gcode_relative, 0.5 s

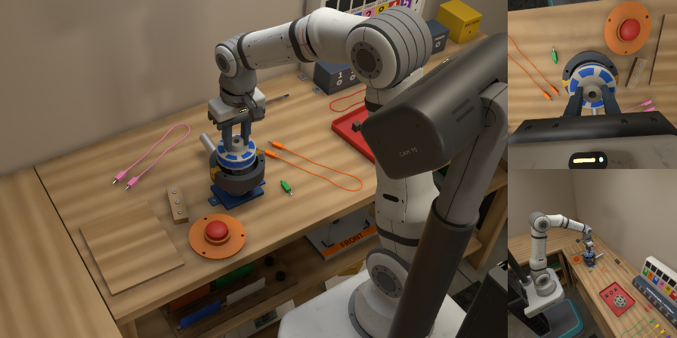R 507 79 1012, 0 1 -100, 1 100 1, 31. Base. Camera -334 593 1920, 59 -39 -71, -53 -84 2

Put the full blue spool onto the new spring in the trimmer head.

G91 G1 X0.1 Y-3.4 Z-2.4 A0.0 B0.0 C0.0 S0.0
